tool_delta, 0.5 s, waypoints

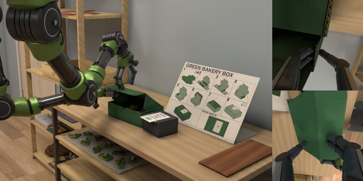R -41 432 1584, 5 100 5, -68 7 -73, 55, tips 0 -37 146, 12 35 147, -12 35 146. L -90 495 1657, 83 17 53, -54 8 84, 0, tips 0 11 144, 12 -6 145, -12 -7 144. Base. Camera 614, 0 28 96, 100 -1 0

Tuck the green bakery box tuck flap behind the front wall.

R500500500500500500501i500500500m500500500 L499515449501502498531t500513501i500479501m500480502 B500500500
